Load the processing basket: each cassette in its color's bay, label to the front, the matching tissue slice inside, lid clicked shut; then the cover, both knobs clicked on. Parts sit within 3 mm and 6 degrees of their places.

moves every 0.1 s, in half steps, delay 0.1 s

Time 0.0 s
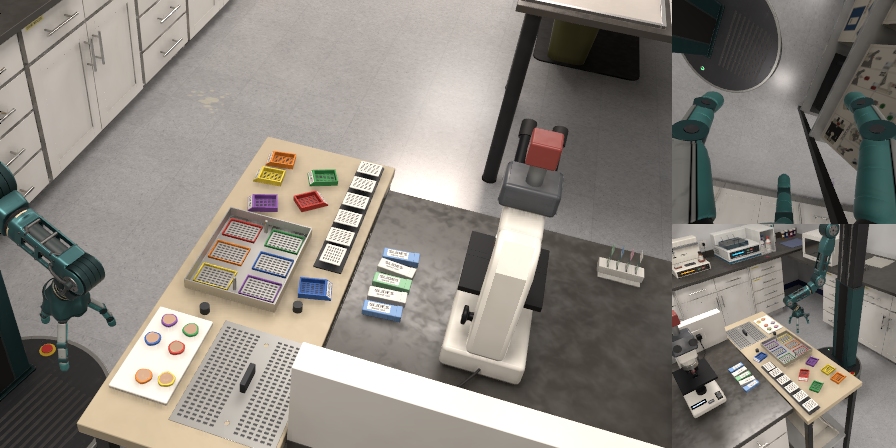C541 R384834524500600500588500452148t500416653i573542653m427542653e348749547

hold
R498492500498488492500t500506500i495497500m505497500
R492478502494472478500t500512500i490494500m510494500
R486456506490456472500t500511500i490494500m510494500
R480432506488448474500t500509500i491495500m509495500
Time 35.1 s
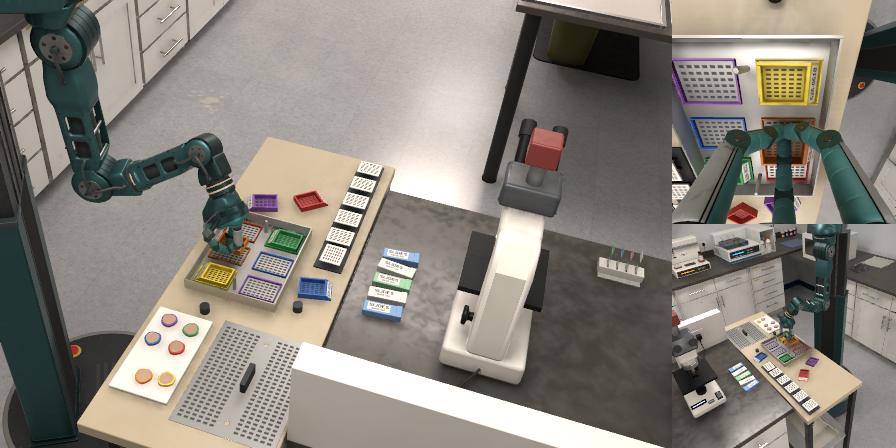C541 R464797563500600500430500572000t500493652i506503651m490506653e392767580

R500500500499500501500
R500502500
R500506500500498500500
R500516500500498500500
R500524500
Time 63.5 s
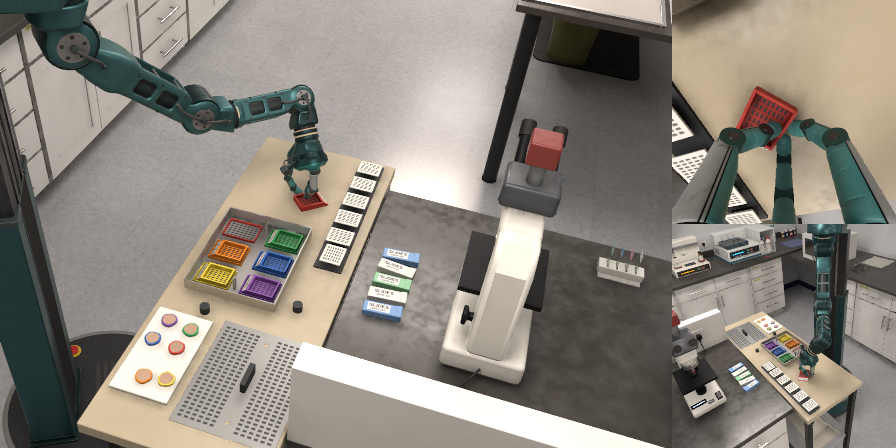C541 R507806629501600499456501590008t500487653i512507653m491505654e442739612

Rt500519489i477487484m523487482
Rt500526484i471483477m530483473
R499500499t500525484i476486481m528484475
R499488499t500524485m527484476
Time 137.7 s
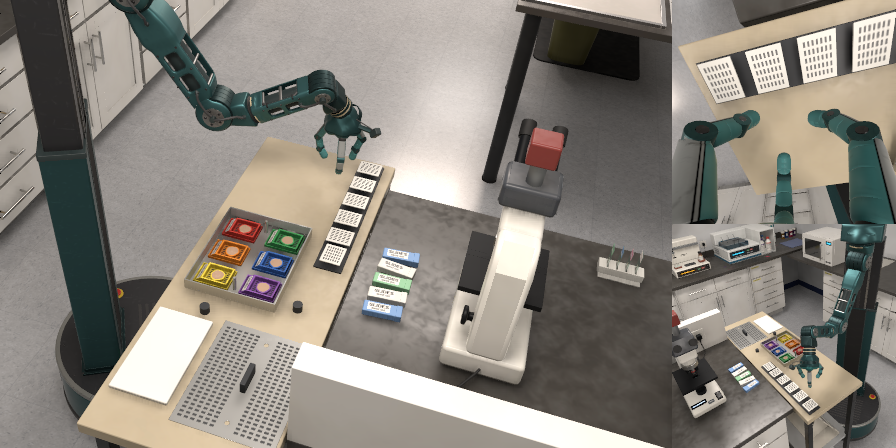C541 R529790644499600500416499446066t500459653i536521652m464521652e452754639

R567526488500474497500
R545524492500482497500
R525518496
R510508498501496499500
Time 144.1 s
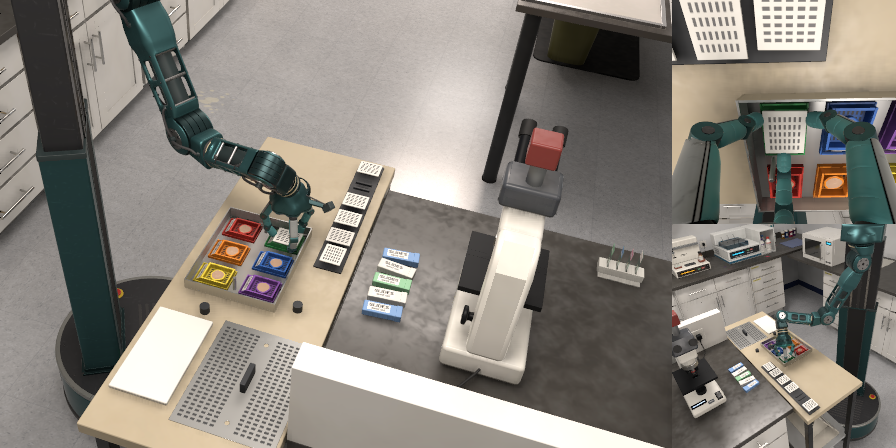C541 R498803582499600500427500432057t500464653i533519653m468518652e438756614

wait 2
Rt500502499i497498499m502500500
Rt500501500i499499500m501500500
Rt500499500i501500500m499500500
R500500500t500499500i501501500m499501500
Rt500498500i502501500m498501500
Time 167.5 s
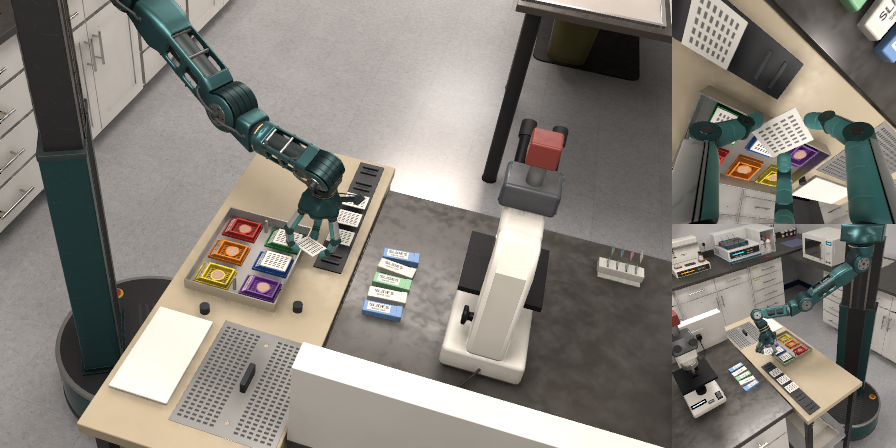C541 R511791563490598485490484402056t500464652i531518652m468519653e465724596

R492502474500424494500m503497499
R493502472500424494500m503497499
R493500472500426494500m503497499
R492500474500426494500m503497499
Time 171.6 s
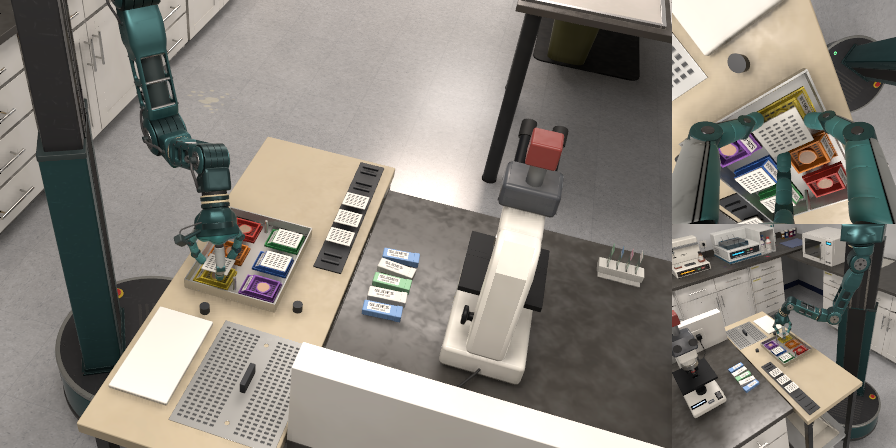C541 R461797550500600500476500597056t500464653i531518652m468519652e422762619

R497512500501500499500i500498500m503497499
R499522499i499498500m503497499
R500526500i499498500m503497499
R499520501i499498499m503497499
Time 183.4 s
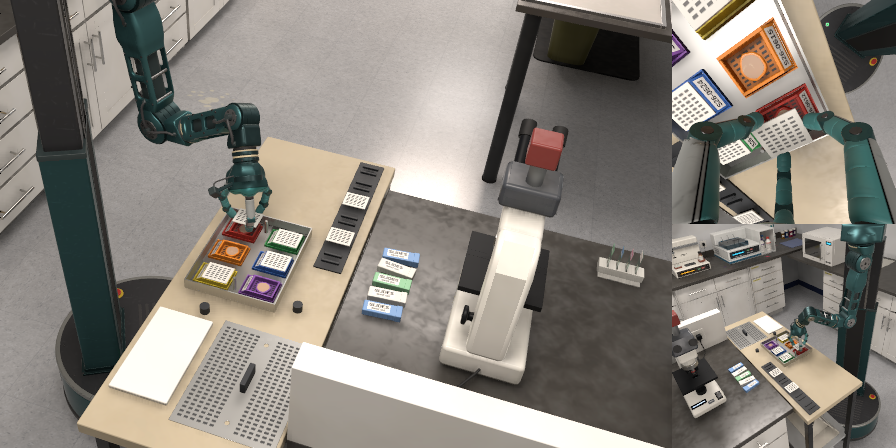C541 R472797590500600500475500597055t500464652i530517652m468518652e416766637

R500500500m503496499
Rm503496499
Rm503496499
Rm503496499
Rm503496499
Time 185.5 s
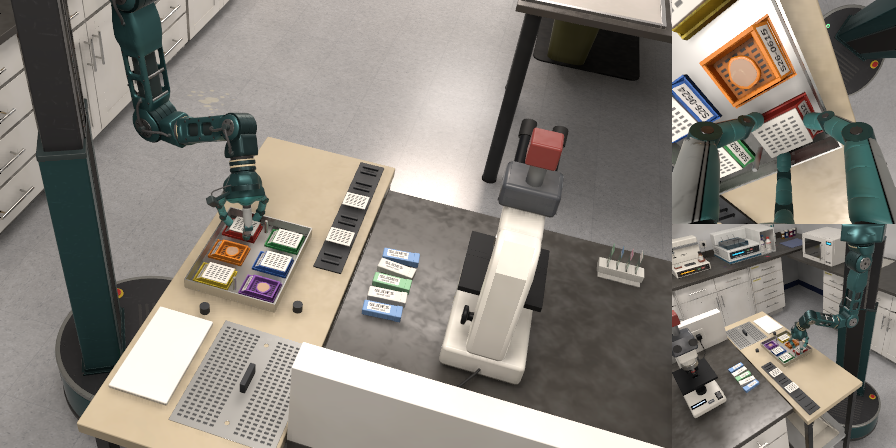C541 R471803590500600500474500596055t500464652i530517652m468518652e413766639

Rm503497499
Rm503497499
Rt500503500m502497500
Rt500501500i500499500m501499500
R500502500t500499500i501500500m499500500
Rt500498500i501501500m499501500
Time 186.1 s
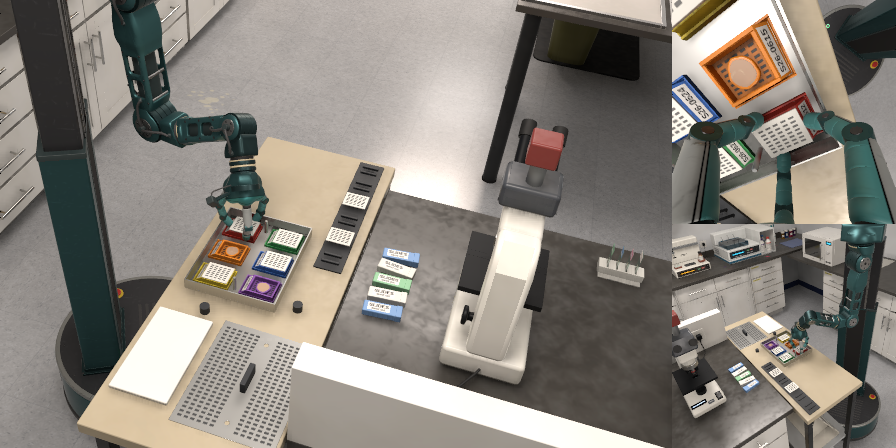C541 R471803590500600500474500597056t500464653i530517652m468519652e413766639

Rt500498500i502501500m498501500
Rt500497500i503502500m498501500
Rt500497500i504502500m497502500
Rm496502500
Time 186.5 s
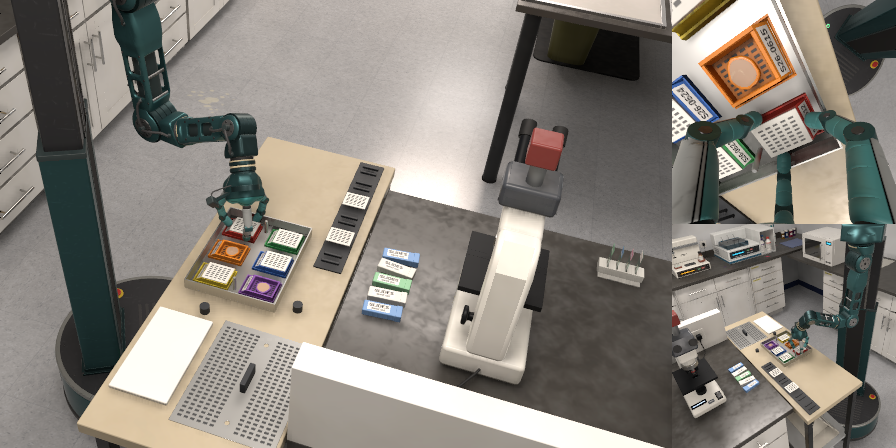C541 R471803590500600500474500597060t500461653i532519652m466519652e413766639

hold
R500500500m496502500
Ri503502500m496502500
R501496501m496502501
R501490501m496502501
R501484501i502501501
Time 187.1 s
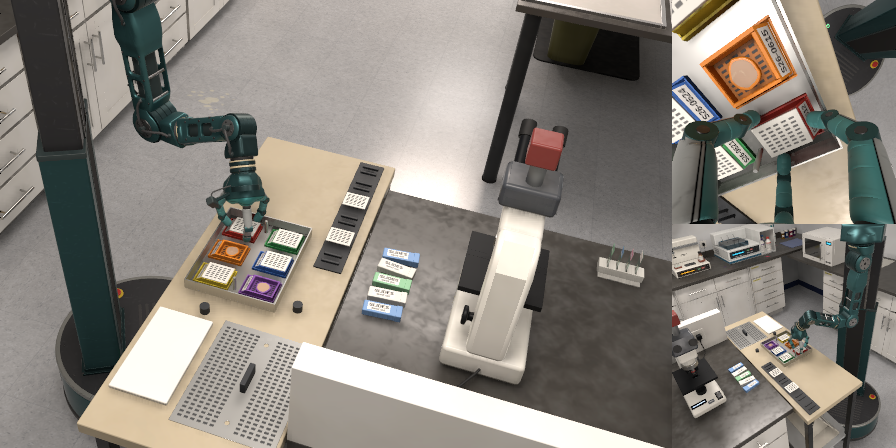C541 R471803590500600500474500597064t500459653i534520652m464521652e413766639

R503480500t500503500i498499501m501499501
R503484500t500509500i493496500m508495500
R503490500t500512500i489494500m511494500
R503496500t500506500i495497500m511494500
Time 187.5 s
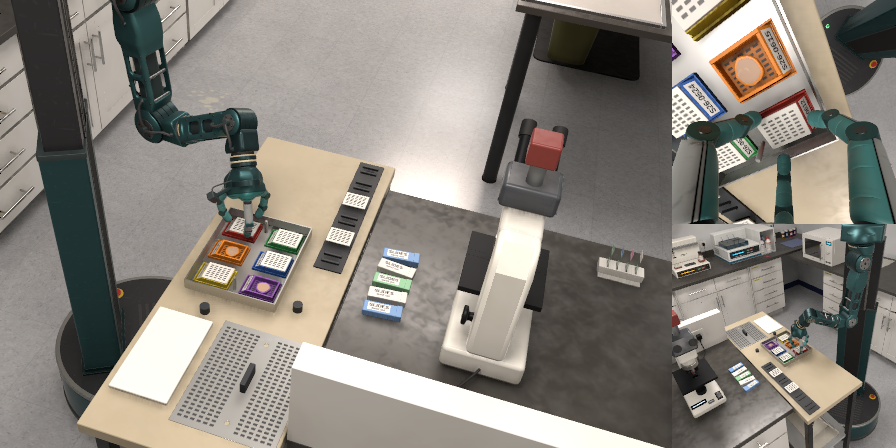C541 R472799590500600500474500596061t500463653i533519653m464521653e414766638

Rt500504500i495497500m505497500
Ri498499499m502499499
Rt500506499i493496498m505497498
R500502500t500501500i499500500m501499500
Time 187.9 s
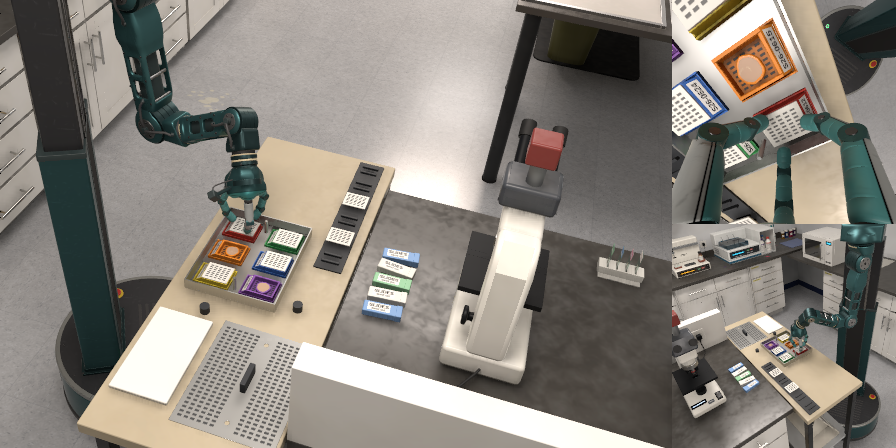C541 R472799590500600500474500596043t500471653i526515652m473515653e415766638

R500506500i500500501m501499501
R500510500t500502500i500500501m501500501
R500514500t500505500i496498500m504497500
R500518500t500505500m505497500
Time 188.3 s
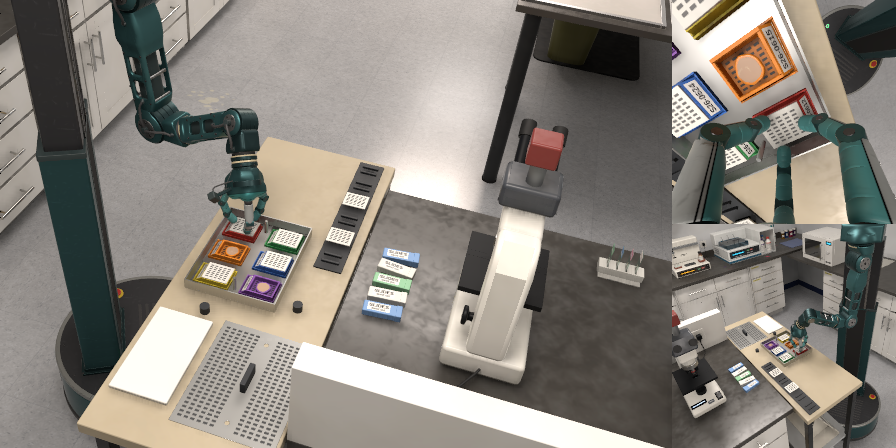C541 R472800590500600500474500597039t500473653i524514653m475514653e415766638

R499522501t500505500i496497500m505497500
R497528500t500505500
R499530499t500505500i496498500m506497500
R499532499t500505500
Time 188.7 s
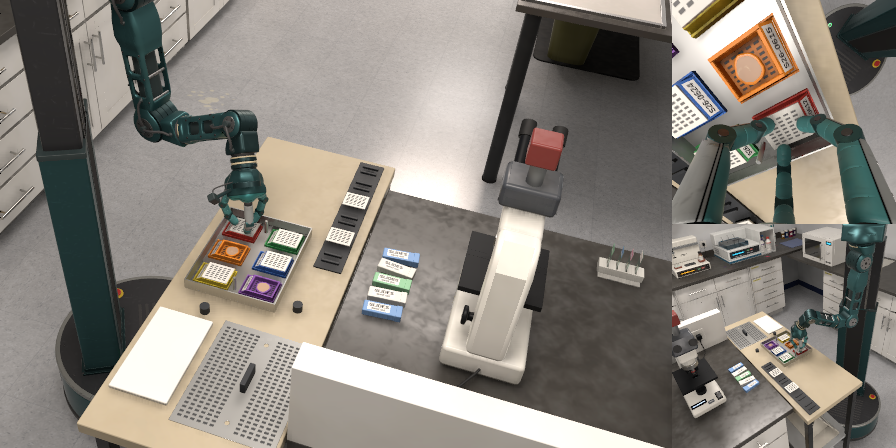C541 R472801590501600499474501596032t500479653i523513652m477513653e414766638

Rt500506499
R499534499t500506499
Rt500506499
Rt500504500
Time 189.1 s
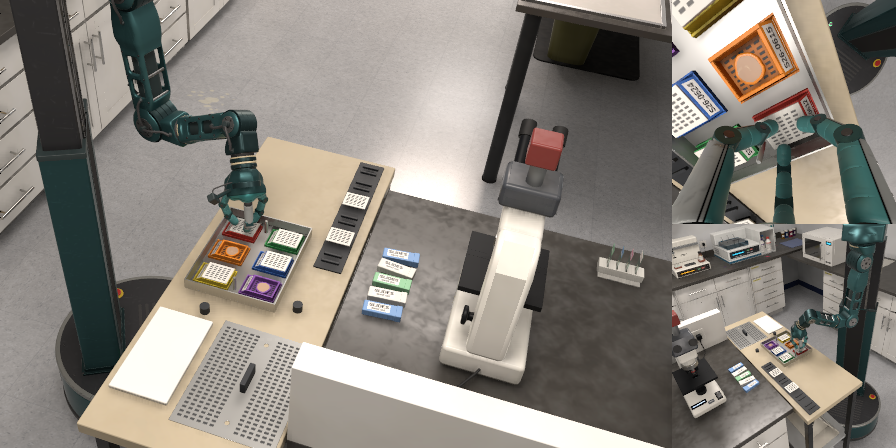C541 R472801590502600500474501596028t500485652i522513652m477513653e414766638

R497530497t500492501i498499501m502499500
R496518499t500487500
R500502500i497498501m504498500
R513476506t500485500i503502501m499501500
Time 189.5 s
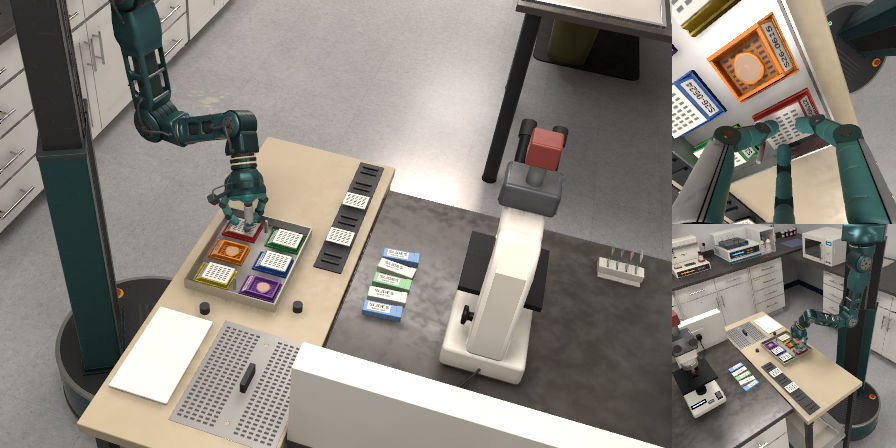C541 R472801590501600500474500596029t500481652i521512652m478513653e414766638

R532454515t500487500i509505500m492504499
R558460531t500488500i514508500m487508500
R582480544t500490500i513508500m486508500
R596496549
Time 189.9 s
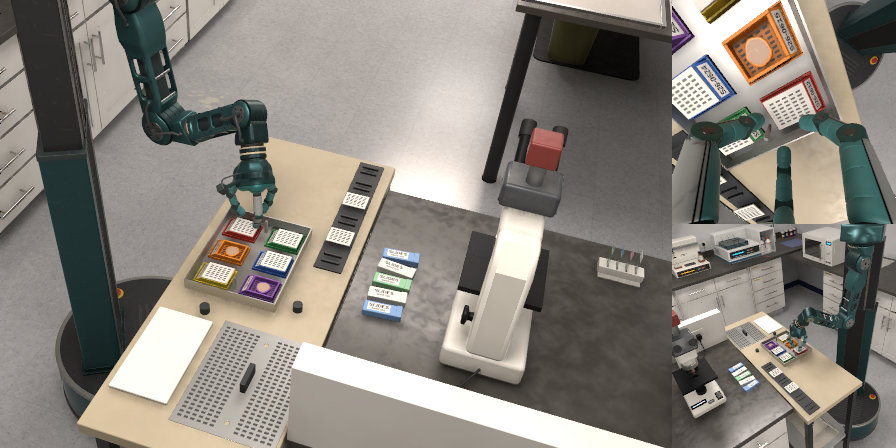C541 R479795593500600500474500597050t500464652i528516653m473516652e421765636

R602500548t500497500
R600500547500502500500
R598500550
R595500550
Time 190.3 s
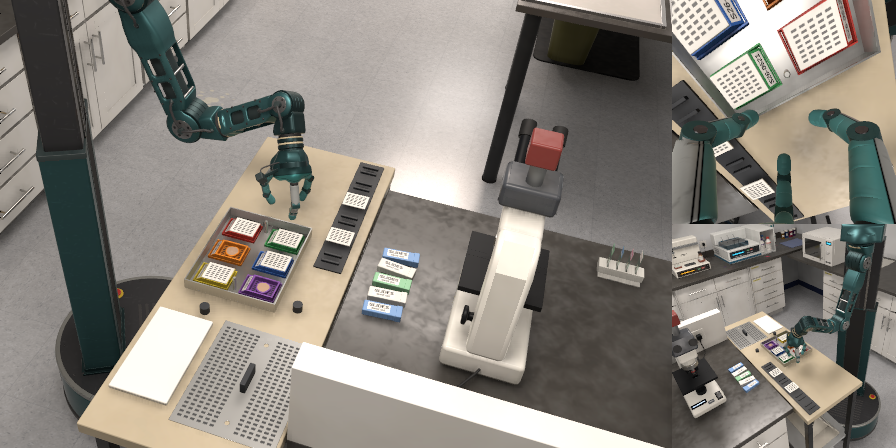C541 R500794603499600500474500597068t500458652i536521653m463521652e436761635

R598498550
R599498549500500497500
R597500547
R593504546501502499500
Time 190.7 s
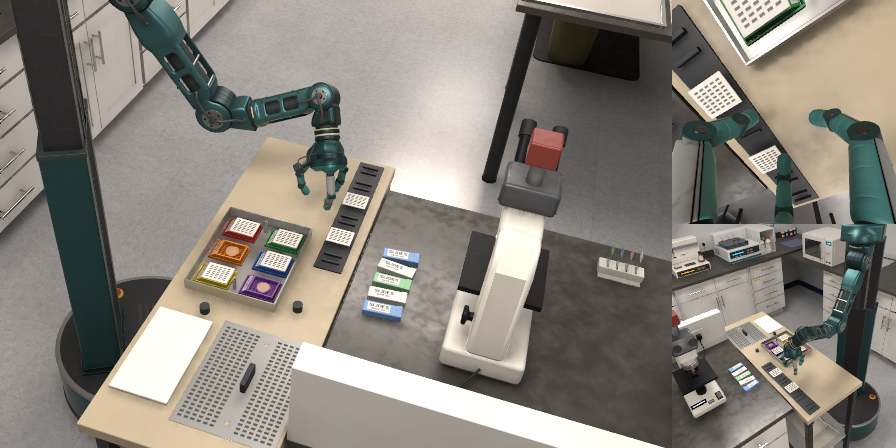C541 R520794614499600499475501597068t500458652i536521653m463521652e453753638

R583508542
R558510531
R535508518
R515504508
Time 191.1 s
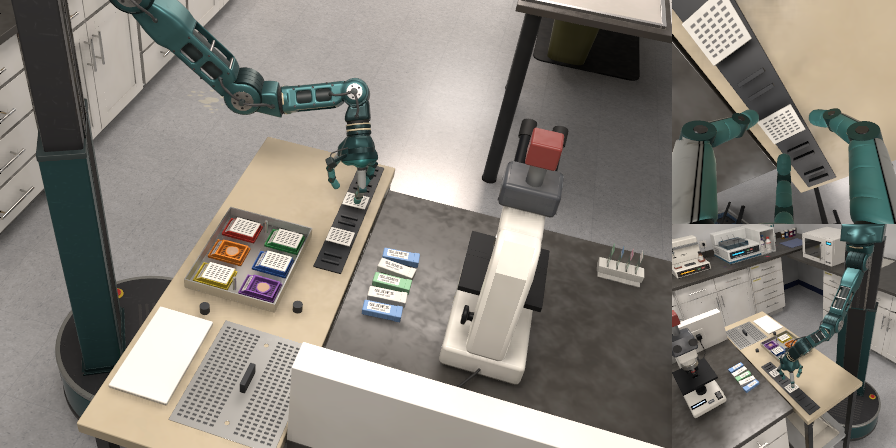C541 R537795623499600500476500597068t500458652i536521653m463521652e467742641

hold
hold
R499502499
hold
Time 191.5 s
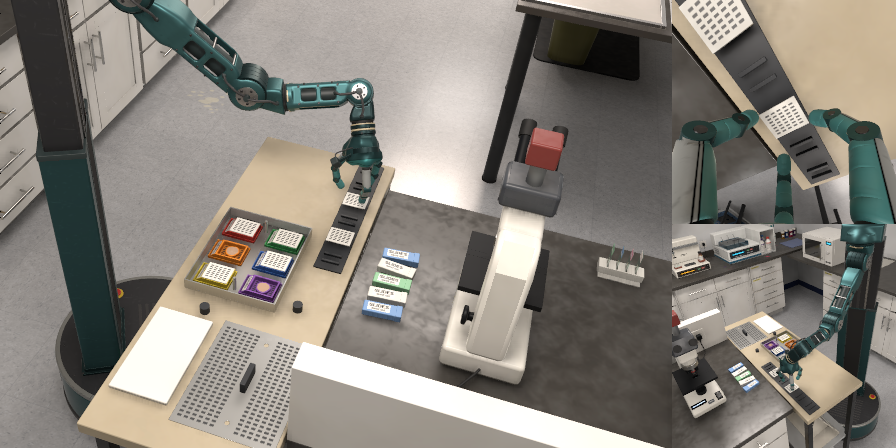C541 R539796624500600500476500597068t500458652i536521653m463521652e469740642

hold
hold
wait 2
R500510500
R500522500500498500500
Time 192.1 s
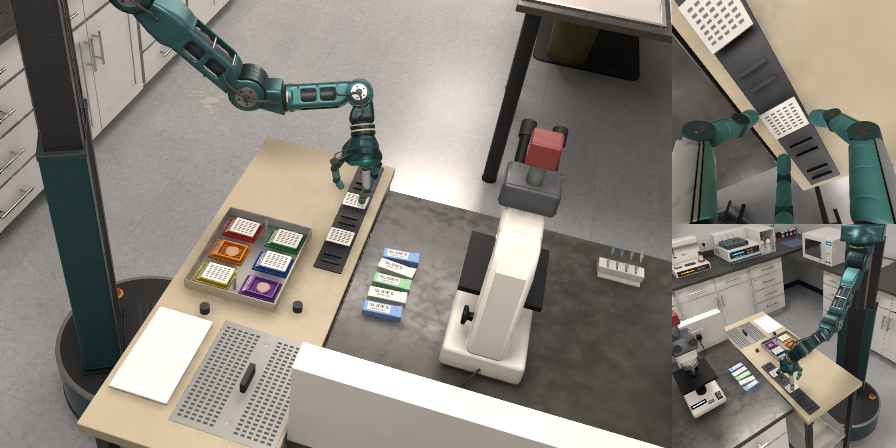C541 R539796623500600500476500597068t500458652i536521653m463521652e469740642

R500536500
R500540500
R500532500
R500518500
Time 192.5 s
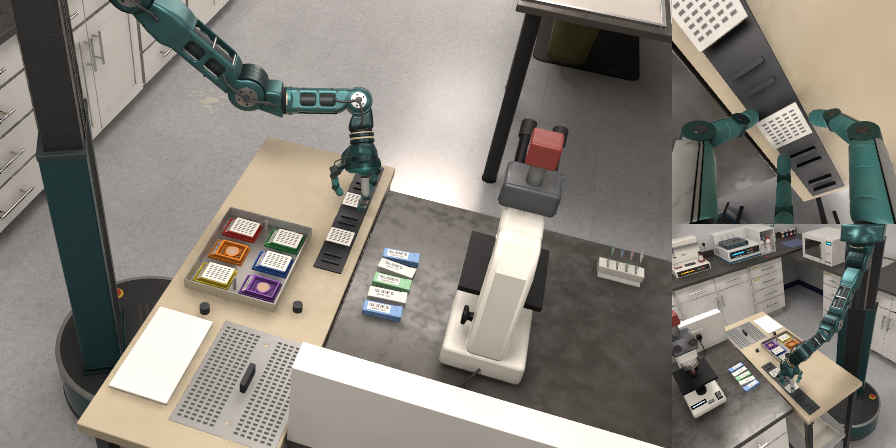C541 R539803623500600500475500597068t500458652i536521653m463521652e469740642

R500508500
hold
hold
Rt500502500i497498499m502499500
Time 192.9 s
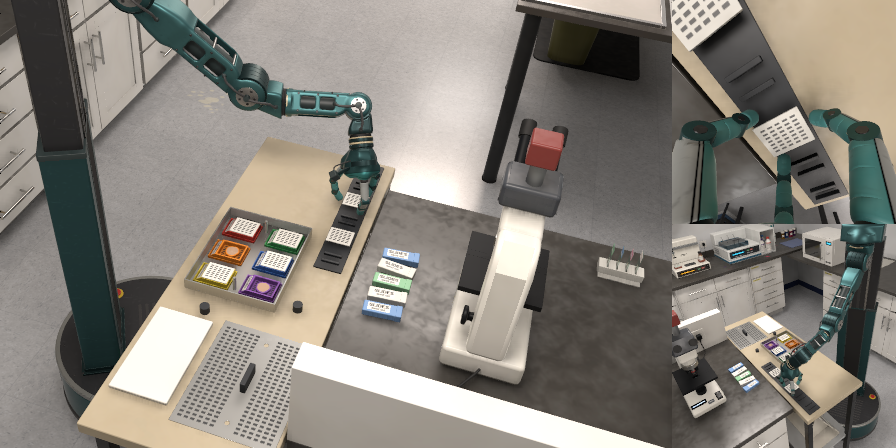C541 R539805623500600500475500597068t500458652i536521653m463521652e469740642

Rt500505500i495497499m504497500
Ri495497500
Rt500505500i496498500m504497500
Rt500505500i496498500m504497500
Rt500501500i496498500m501499500
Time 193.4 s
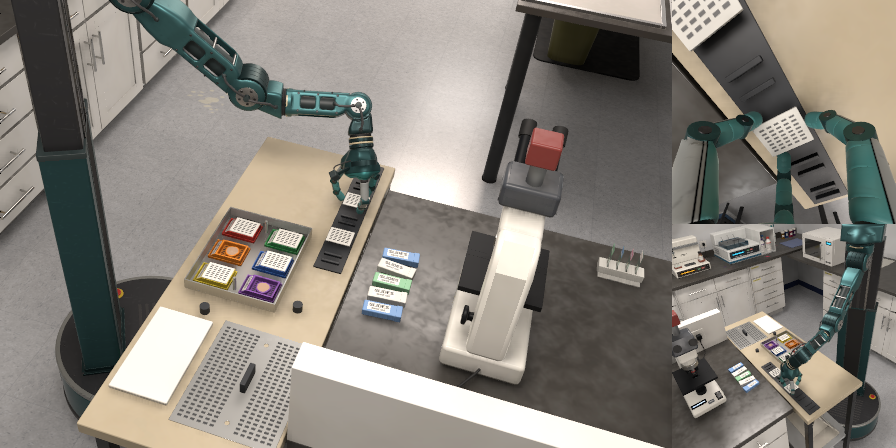C541 R539805623500600500475500597057t500463652i531518652m467519653e469740642

Rt500502499i497498499m504498499
hold
hold
hold
R499486499
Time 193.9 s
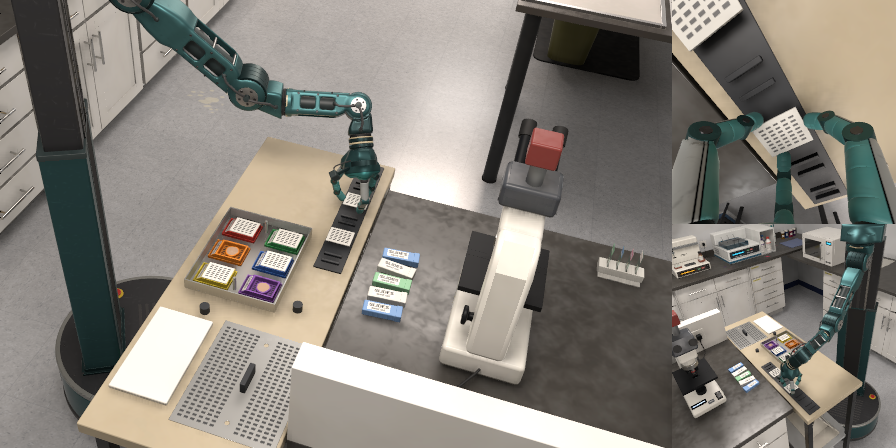C541 R539805623500600500475500597056t500463652i530517652m468519653e469740642

R496470496
R484450488
R466440475
R441450458
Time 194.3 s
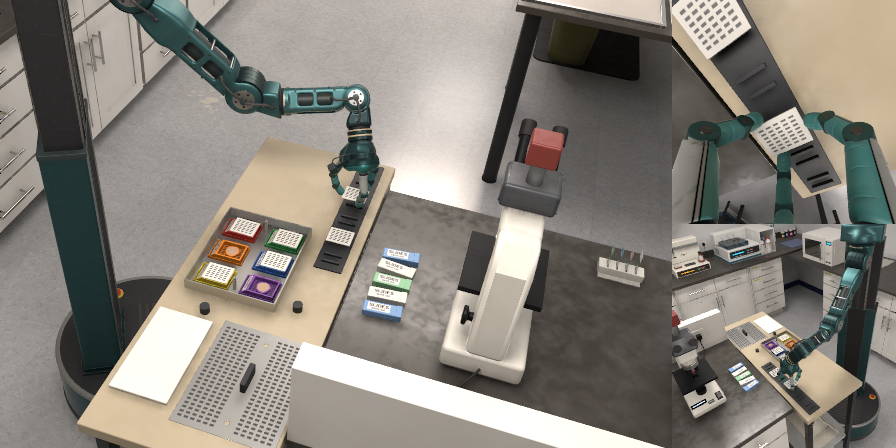C541 R537797622500600500475500597056t500463652i530517652m468519653e467742641

R423472445
R413492438
R413500435
R415502437
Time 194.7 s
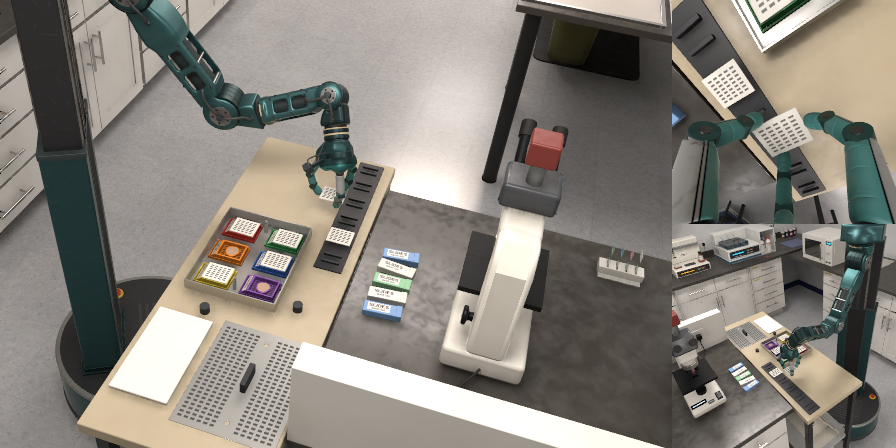C541 R521792610501600500475500597056t500463652i530517652m468519653e455751637

R413500438
R413500438
R413500438
R415500437
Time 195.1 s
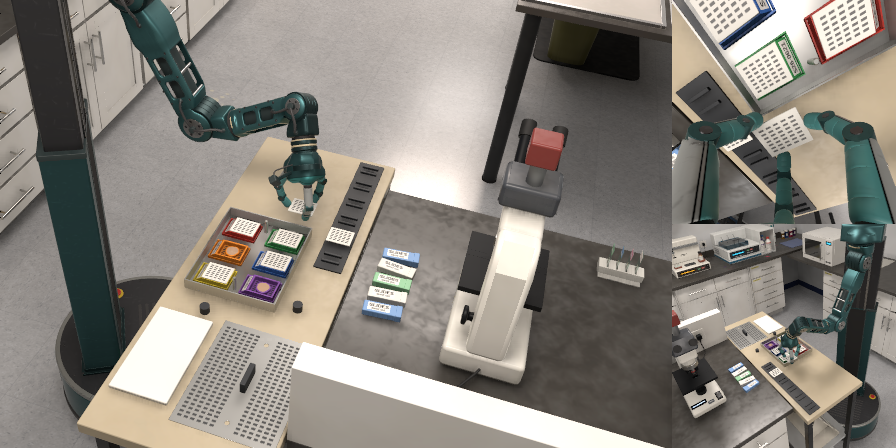C541 R503792597501600500475500597056t500463652i530517652m468519652e441759633

R415500437
R415502437
R413502438
R413500438
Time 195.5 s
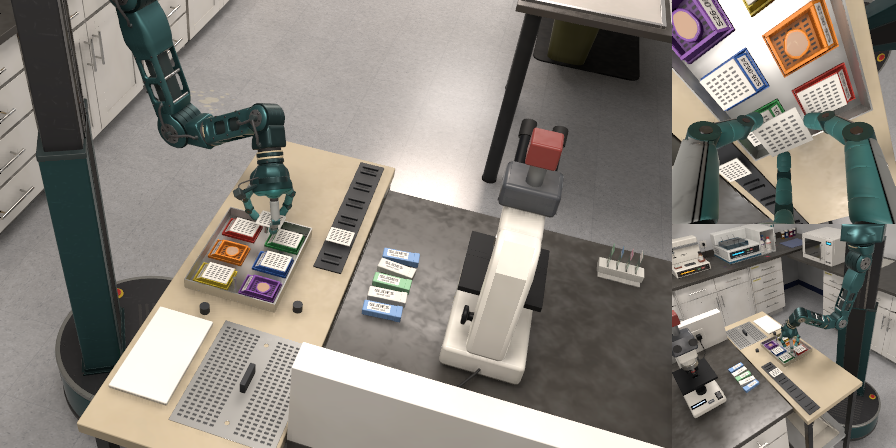C541 R485792583500600500475500597056t500463652i530517652m468519652e430763630

R419502441
R432510450
R450518463
R471520479
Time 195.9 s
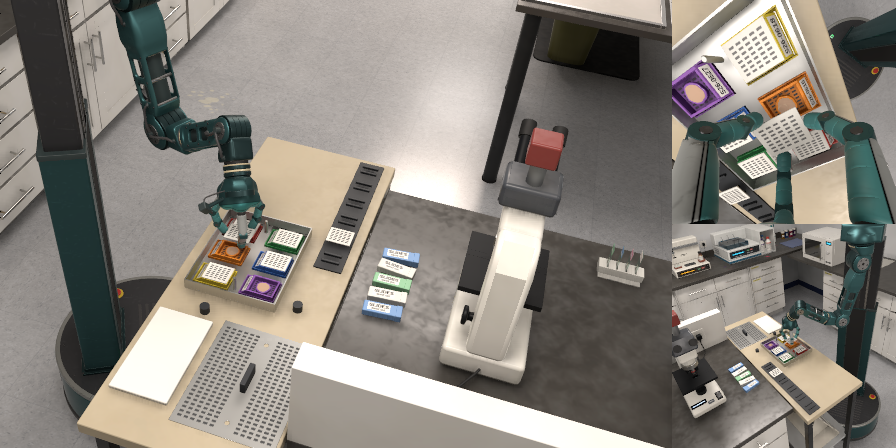C541 R469793572500600500475500597056t500463652i530517652m468519652e422764629

R488518492
R499510499
hold
hold
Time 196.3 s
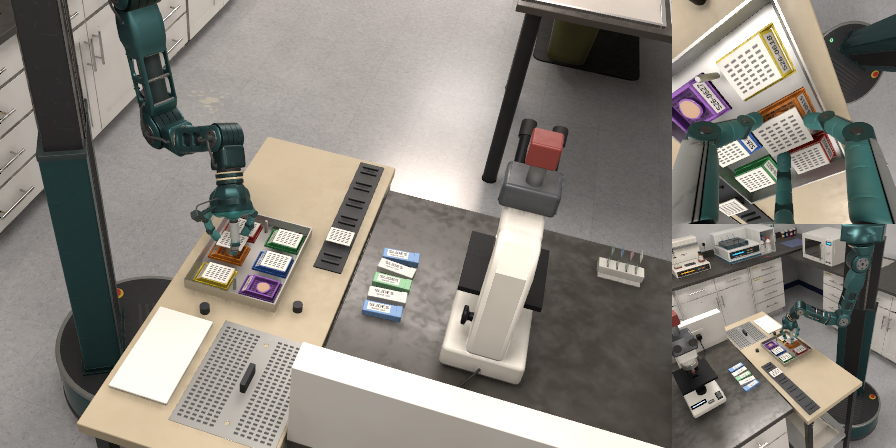C541 R466797570500600500475500597056t500463652i530517652m468519652e419765630

R500500500m503497499
Rm503497499
Rm503497499
Rm503497499
Rt500503500m503497499
Ri498498500m503497499
Ri498498500m503497499
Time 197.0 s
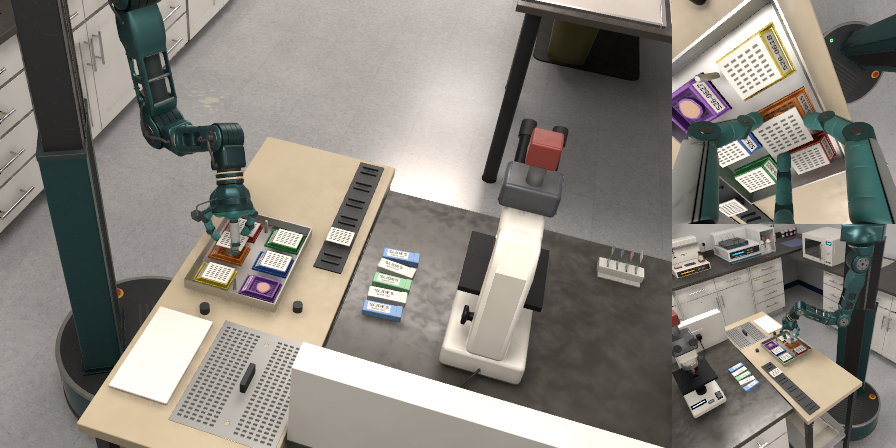C541 R466797570500600500475500597056t500463652i530517652m468518652e419765630

R499500499m503497499
R497502500i498498499m503497499
R497508500i498498499m503497499
R497518500i498498499m502497499
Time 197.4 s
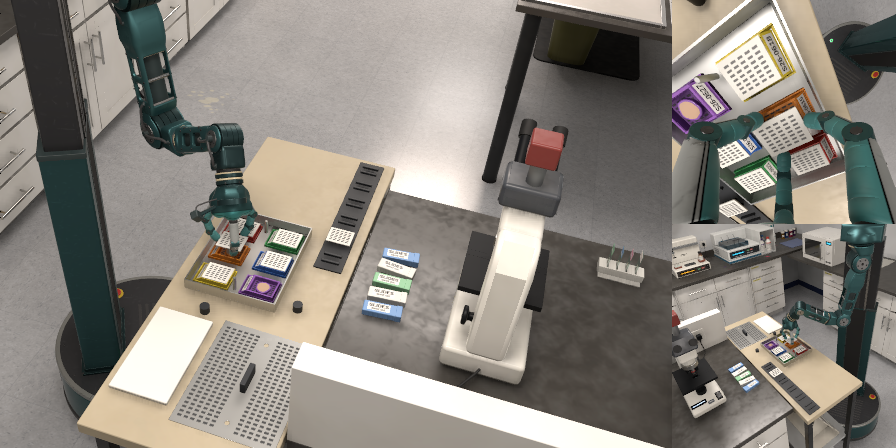C541 R466797570500600500475500597056t500464653i530518652m468518652e419765630

R499526501i498498499m502497499
R500524500i499498499m503497499
R500516500m503497499
R500508500i499498500m503497499
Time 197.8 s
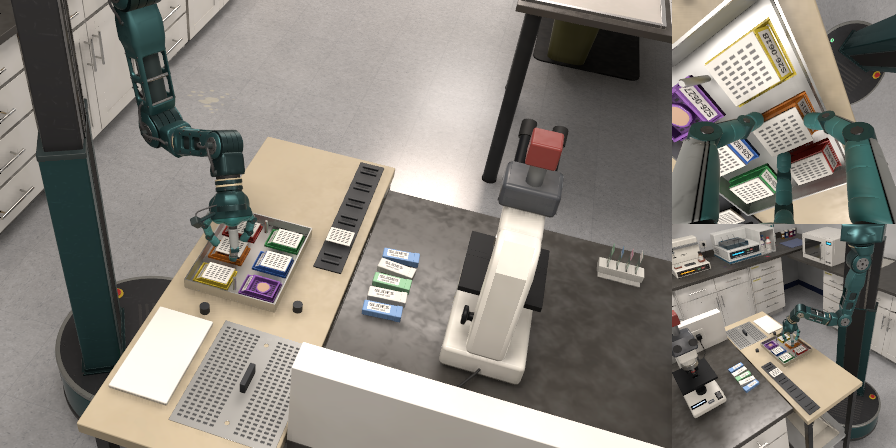C541 R466802570500600500475500597056t500464653i530518652m468519652e418765632

R500506500i498498500m503497499
R500504500i498498500m503497499
R500504500i498498500m503497500
Rt500503499i498498500m502497500
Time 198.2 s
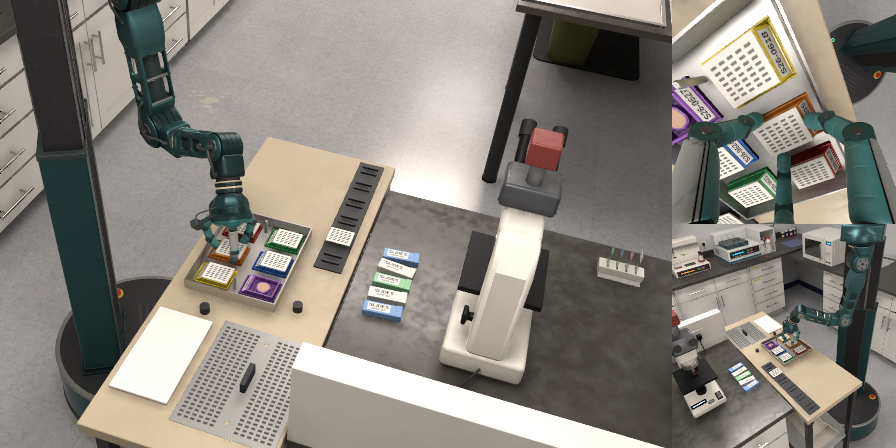C541 R466803570500600500475500597056t500464653i531518652m468518652e417765632

Ri498498499m503497499
Ri498498499m503497499
Rm503497499
Rt500502500i499499500m502498500
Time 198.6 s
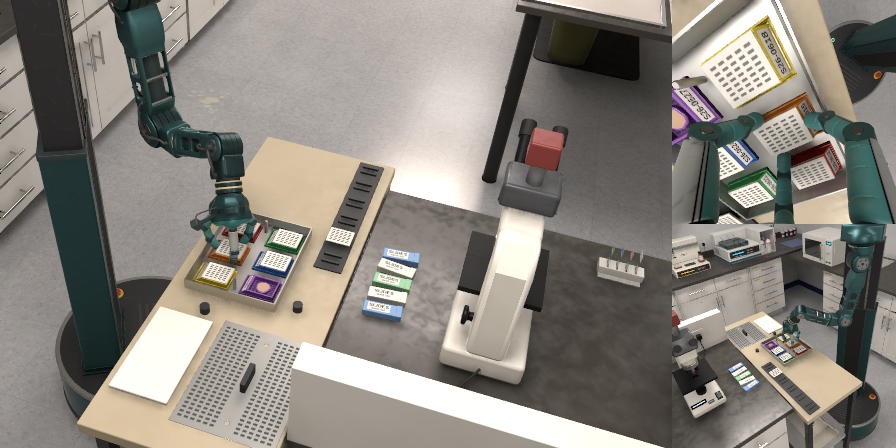C541 R466803570500600500475500597056t500464652i531518652m468519652e417765632

Rt500501500i499499500m501499500
Rt500499500i501500500m499500500
Rt500499500i501501500m499501500
Rt500498500i502501500m498501500
Rt500497500i503501500m498501500
Rt500497500i503502500m497502500
Rm498501500
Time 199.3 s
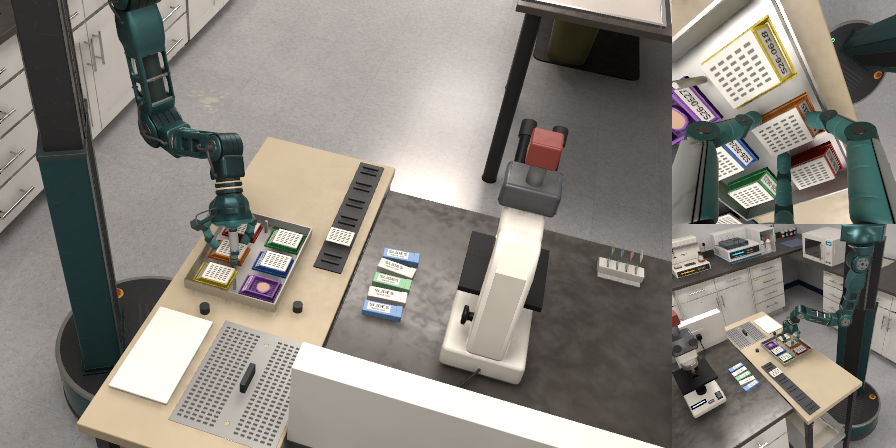C541 R466803570500600500475500597062t500461653i533519652m465520652e417765632

Rt500499500i502501500m499500500
R500494500
R500490500i502501500
R500484500
R503480500t500503500i498499500m502499500
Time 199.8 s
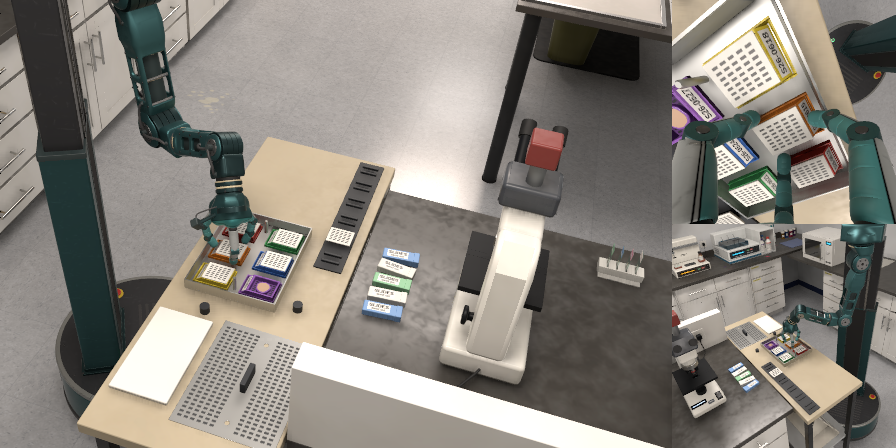C541 R466802570500600500475500597065t500459653i535520652m464521652e418765632

R503484500t500509500i492496500m507496500
R503492500t500512500i490494500m510494500
Rt500503499i497498499m503498499
Rt500511496i487492495m514492495
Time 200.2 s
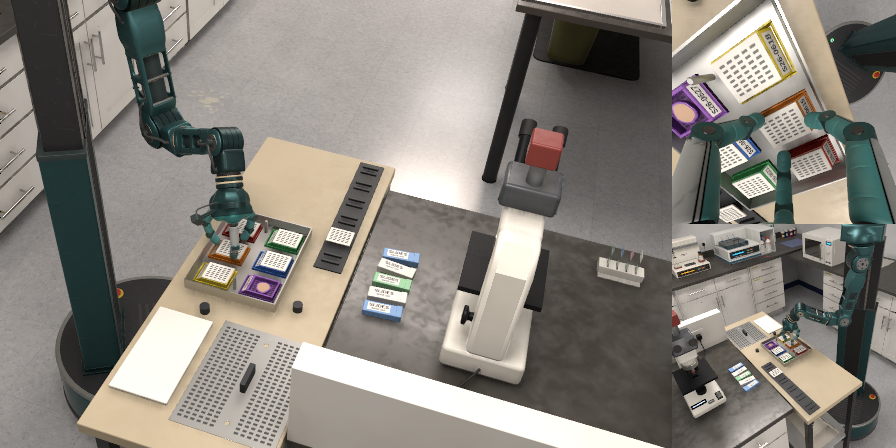C541 R466799570500600500475500597051t500467653i530517652m470517652e418765631

R500500500t500503500i497498500m503498500
Rt500506499i493496499m507496499
Rt500513495i484491493m516491493
R500502500t500501500i498499500m502499500
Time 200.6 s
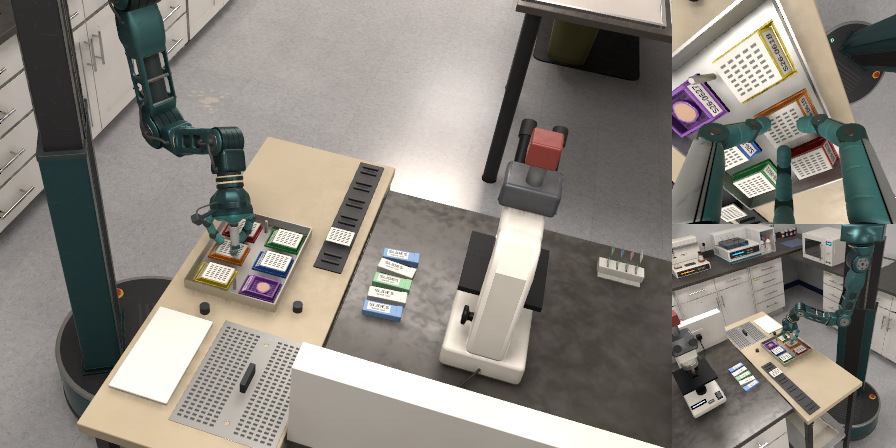C541 R466799570500600500475500597036t500474651i522513651m477513651e419765631

R500506500t500494503i507504503m493504503
R500512500t500496504i505503505m495503505
R499518501
R499520501t500504500
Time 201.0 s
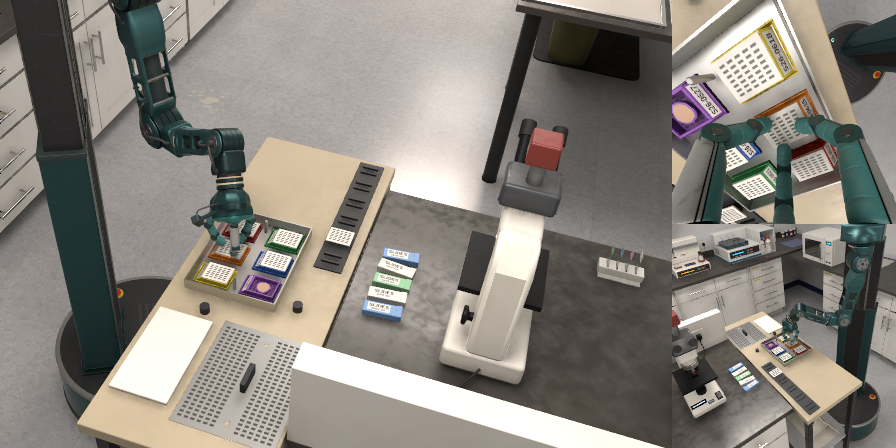C541 R466800570500600500475500597033t500475652i521512651m479512652e418765631

R499522501t500505500i497498500m504498500
R499528501
R500530500t500505500
Rt500505500
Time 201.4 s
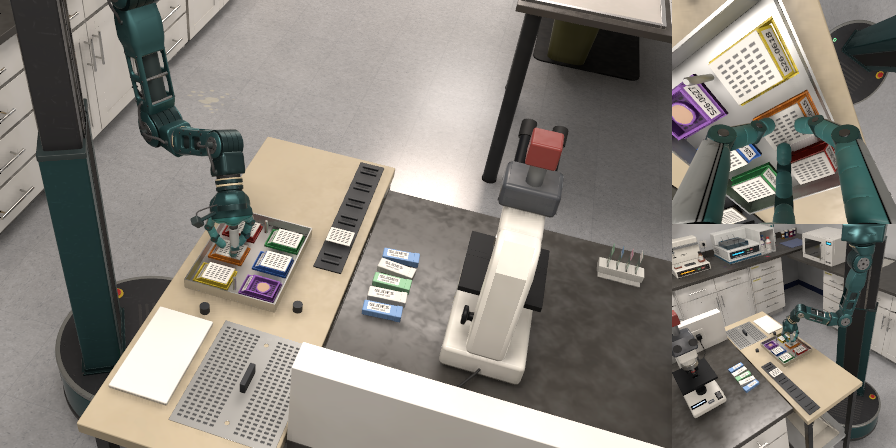C541 R466801570501600499475502597028t500479652i520512652m480512652e418765631

Rt500505500
Rt500506500i497498501m504498501
R499530504t500506500i497498501
Rt500506500i497498501m503498501
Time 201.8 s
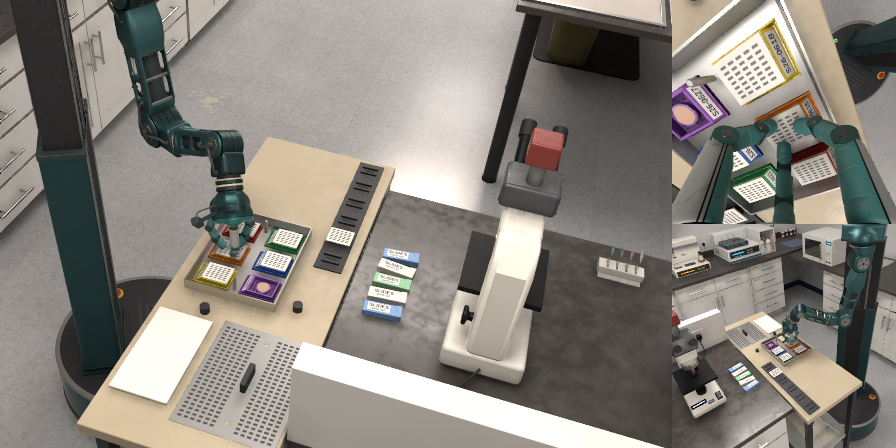C541 R467801569501600498475502597023t500482653i518511652m482510652e418765631

R499526507t500495499i501501500m499501500
R499516507t500494498m498501500
R506498508t500493498i502501500m497502500
R516474509t500488500i508505502m491505501
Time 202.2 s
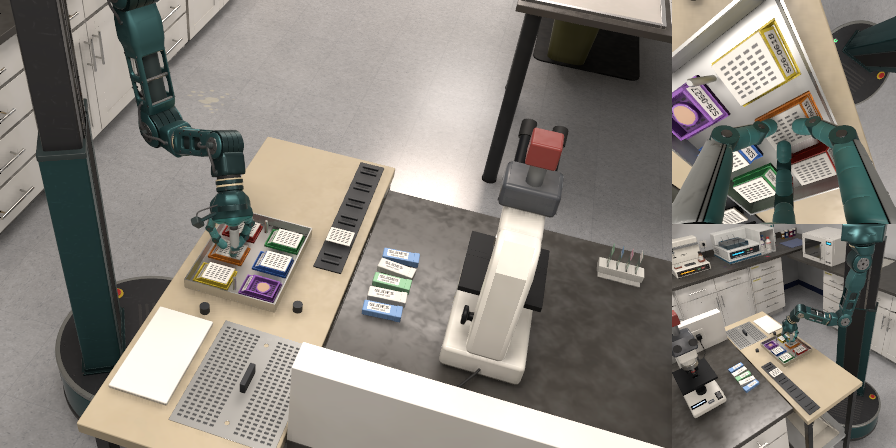C541 R467801569501600499475502597022t500481652i517510651m483510652e418765631

R537462512t500486500i513508501m486508501
R562474521t500485501i515508500m486508500
R582490525t500488501i513507500m488507500
R594498528
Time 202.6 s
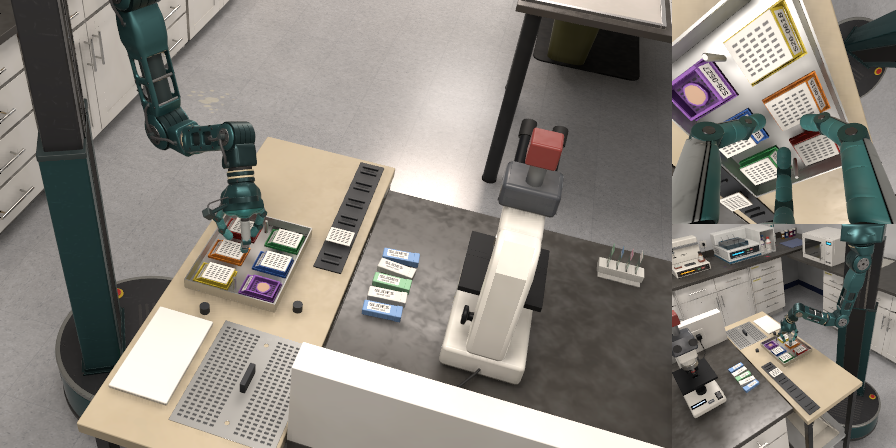C541 R474796572500600500475500597052t500464652i529517653m471517653e423764629

R596500528t500497500
R598500529
R595500529501500499500
R595498529
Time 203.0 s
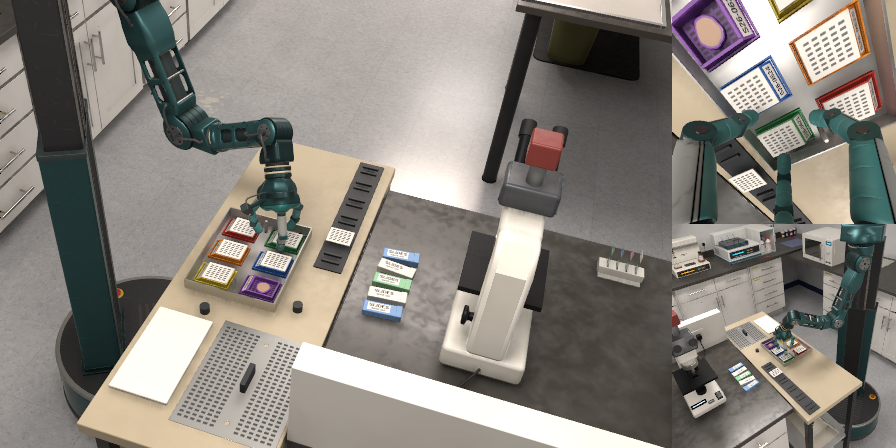C541 R494796578499600500475500597068t500458653i537521653m464521653e436760626

R595498529
R596500530
R591500528
R585500525
